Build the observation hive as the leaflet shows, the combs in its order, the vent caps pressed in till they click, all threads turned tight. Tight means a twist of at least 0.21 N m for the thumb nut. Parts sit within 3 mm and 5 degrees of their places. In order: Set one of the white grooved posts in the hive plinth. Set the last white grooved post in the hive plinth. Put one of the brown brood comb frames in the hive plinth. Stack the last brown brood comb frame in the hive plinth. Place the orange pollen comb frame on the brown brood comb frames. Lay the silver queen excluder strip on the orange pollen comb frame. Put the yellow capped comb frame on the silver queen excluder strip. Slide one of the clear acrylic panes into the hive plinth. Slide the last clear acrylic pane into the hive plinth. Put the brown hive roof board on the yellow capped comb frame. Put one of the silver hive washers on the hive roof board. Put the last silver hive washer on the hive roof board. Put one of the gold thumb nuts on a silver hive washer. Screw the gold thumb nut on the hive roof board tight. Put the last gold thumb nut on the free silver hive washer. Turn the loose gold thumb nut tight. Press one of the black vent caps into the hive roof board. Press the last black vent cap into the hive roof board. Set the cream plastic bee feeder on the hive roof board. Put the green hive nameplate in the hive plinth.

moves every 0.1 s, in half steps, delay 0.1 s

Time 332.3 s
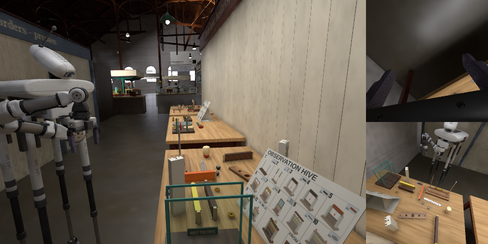C511 R391567455499600500537500593110e305530439

hold
R500496500
R500484500e500484500
R500470500e500468500
R500458500e500458500
R500448500e502456500
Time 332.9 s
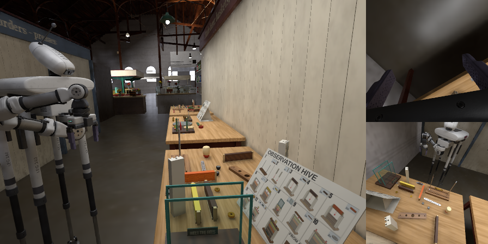C511 R391562455499600500537500593110e305526439

R500448500e502454500
R500456500e500456500
R500458500e500456500
R500456500e500456500
R500456500e500456500
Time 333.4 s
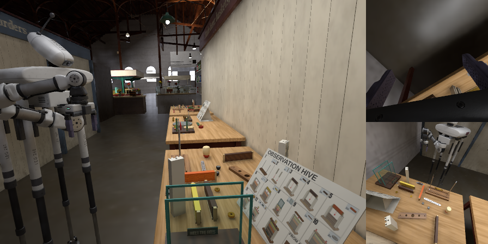C511 R391549455499600500537500593110e305514439

R500458500e500458500
R500460500e500460500
R500464500e500460500
R500474500e498464500
R500488500e498478500
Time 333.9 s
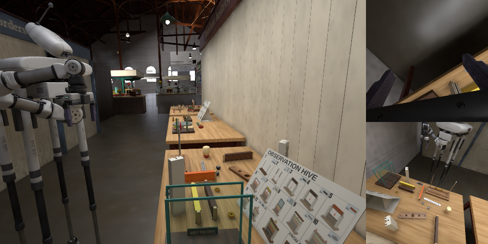C511 R391538455499600500537500593110e305502439

Re500494500
hold
hold
hold
hold
B504500502
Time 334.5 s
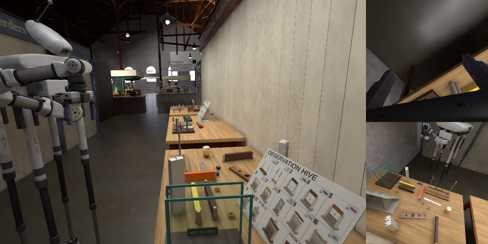C511 R391537455499600500537500593110e305500439

B511500505
B519501509
B528501513
B536501517
B543502521
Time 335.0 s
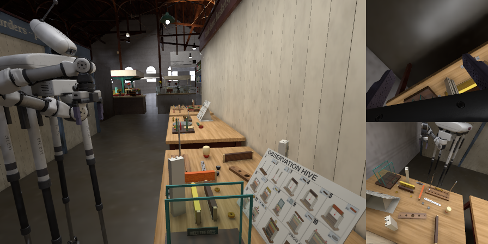C511 R405537456499600500533500594110e320500436

B549502524
B555502526
B560503529
B564504531
B568504532
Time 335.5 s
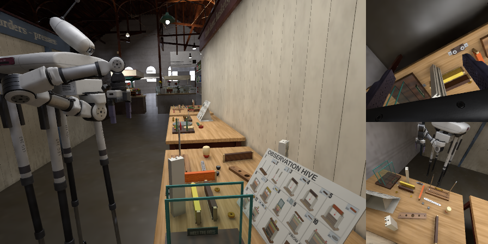C511 R442537459499600500523500597110e359500431

B570503533
B571503534
B570504534
B570504534
B568504533
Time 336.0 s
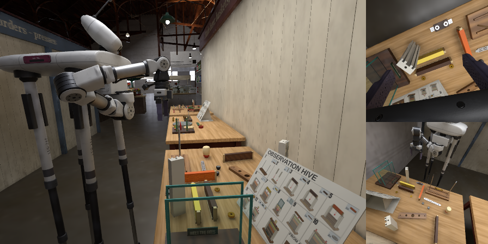C511 R483537466499600500512500599110e398500429

B565503531
B561503529
B556503527
B551502525
B545502522
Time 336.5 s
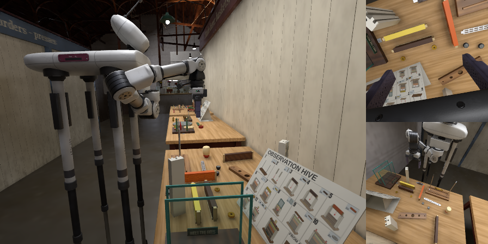C511 R524537480499600500500500600110e450500433

B538501518
B530501514
B522501511
B513500507
hold
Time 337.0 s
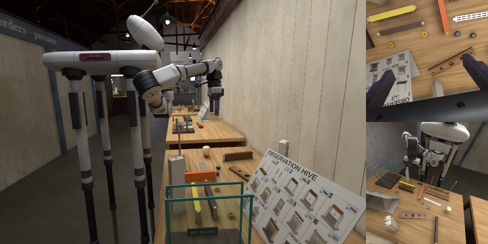C511 R540537487499600500495500600110e467500436

hold
hold
hold
hold
hold
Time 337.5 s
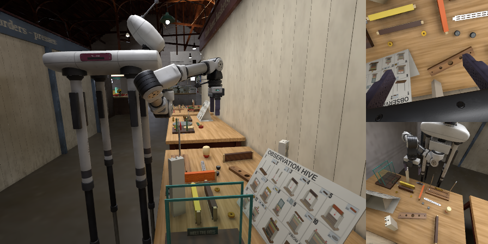C511 R541537487499600500495500600110e469500437

hold
E498501
E481507
E453517
E425528
E415532
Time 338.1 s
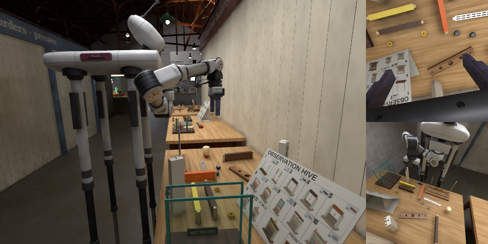C511 R541537487499600500495500600110e469500437

E427527
hold
hold
hold
hold
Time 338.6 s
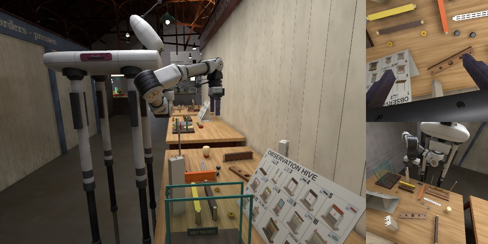C511 R541537487499600500495500600110e469500437

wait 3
B500499500
B500493499
B500484498
B499475498
B499469497
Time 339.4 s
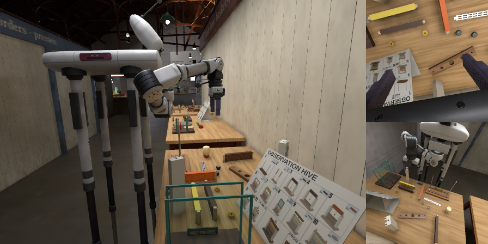C511 R541537482499600500495500600110e469500430

B500465497
B500465497
B500468497
B500474497
B500482498
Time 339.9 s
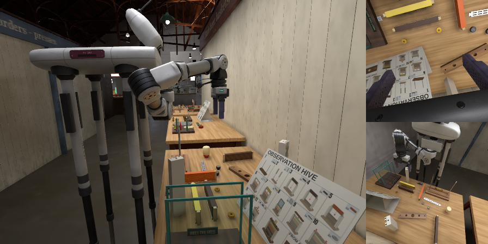C511 R541537462499600500496500600110e468500412

B500492500
hold
hold
hold
hold
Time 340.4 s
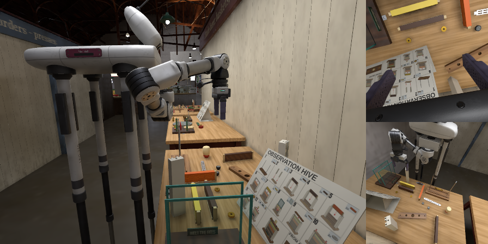C511 R541537460499600500497500600110e468500410

hold
hold
R520506507500506502500
R542514513502512504496
R567524522502516506500
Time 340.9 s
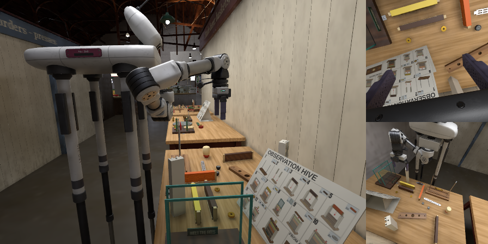C511 R542538460499600500498500600110e470499410

R585530527502522506492e590478515
R599532531504526506500e605492518
R605534534504528506497e620522516
R609538536504528508500
R611538536504528508497
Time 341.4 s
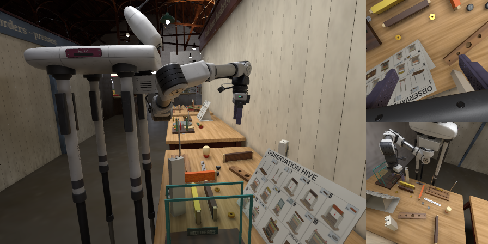C511 R568546468492600504522498598099e503499415

R611536536502530506500
R609536536504530506496
R609538536504528506500
R611538536504528508497
R611538536502530508500
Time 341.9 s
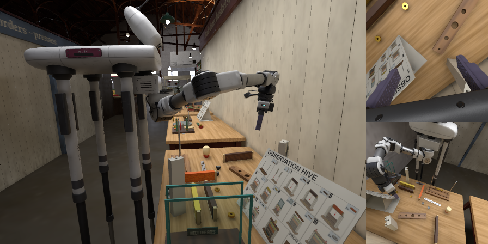C511 R598556478485598510547498588089e530505429

R609538536502530506497
R603536534502528506500
R593534531504524506500
R571540524502518504500
R545546516500512500500
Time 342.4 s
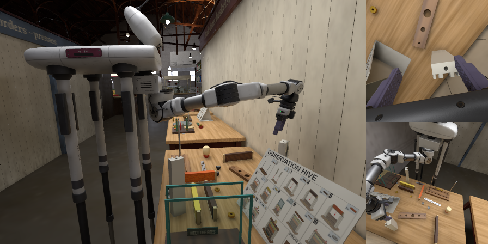C511 R623564486481597517566500575086e548513447

R522542507500506498500
R508532500
R502518500
R500506500500500500500
hold
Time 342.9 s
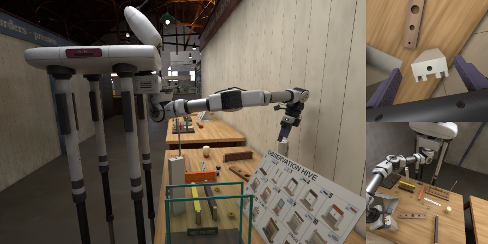C511 R629573488482597518570500571086e553519453

hold
hold
R502504500
R504508500
R504512502
R502512502
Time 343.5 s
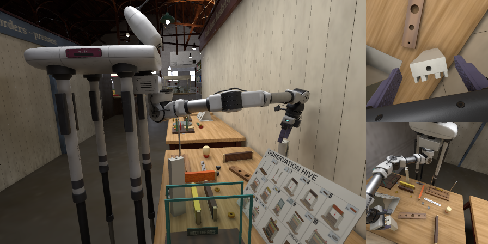C511 R630575488482597518570500571086e553520453

R500512500
R500512500
R500512500
R500510500
R500510500
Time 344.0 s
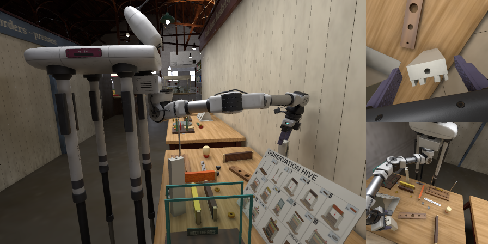C511 R630578488482597518570500571086e554522453

R500512500
R500512500
R500512500
R500512500
R500512500
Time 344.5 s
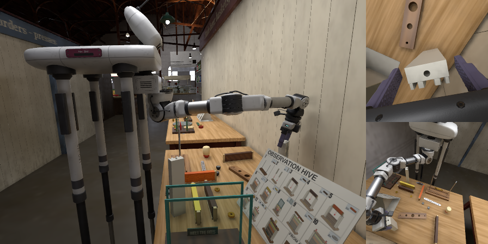C511 R630581488482597518570500571086e554523453

R500510500
R500510500
R500510500
R500512500
R500512500
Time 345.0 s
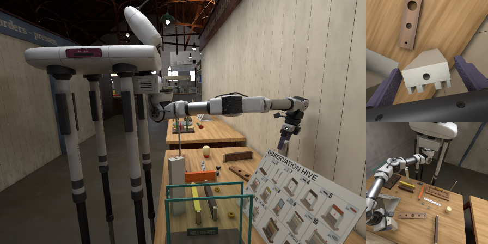C511 R630584488482597518570500571086e554525453

R500510500
R500506500
hold
R500502500500500500460
R500500500500500500460
R500500500500500500460
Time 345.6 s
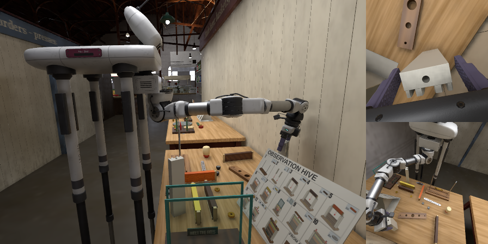C511 R630586488482597518570500571086e554525453

R500500500500500500460
R500500500500500500472
hold
hold
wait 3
R500482500
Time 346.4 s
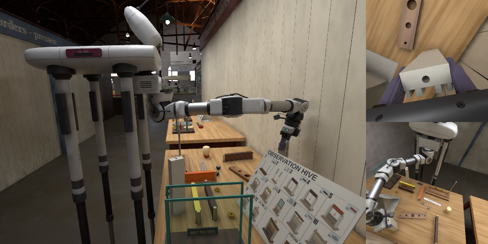C511 R630586488482597518570500571060e554525453

R496462500
R480444501e485460481
R460434503
R442436502
R436444502
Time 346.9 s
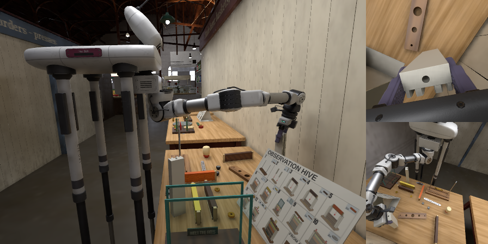C511 R624574489482597518570500571060e551518449

R442454502
R452462502
R464472503
R476480501
R488488500
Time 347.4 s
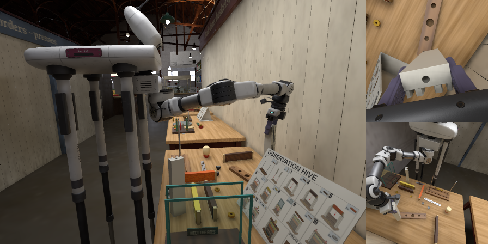C511 R610564489481597518570500571060e541510438

hold
R500498500
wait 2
B495504500
B488510500
B478516500
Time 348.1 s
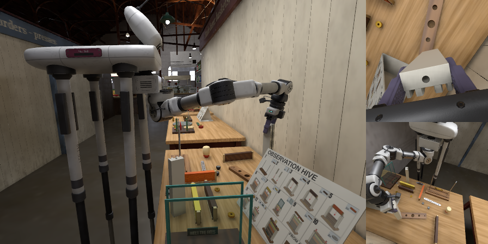C511 R609563489481597518570501571060e540509438

B470522500
B462527501
B456532501
B452536501
B449539500
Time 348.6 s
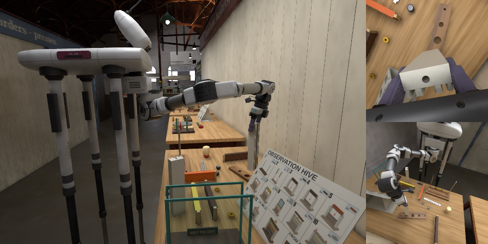C511 R589563504481597518570500571060e517510454

B446540500
B446539500
B447538501
B450537501
B454534501
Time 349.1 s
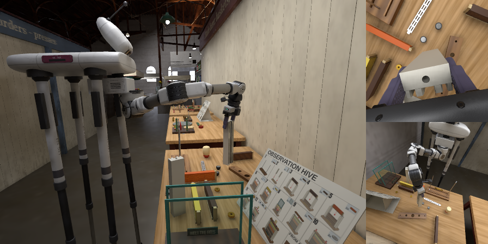C511 R559563524481597518570500572060e487509475

B460530500
B467524500
B475519500
B483513500
B492506500
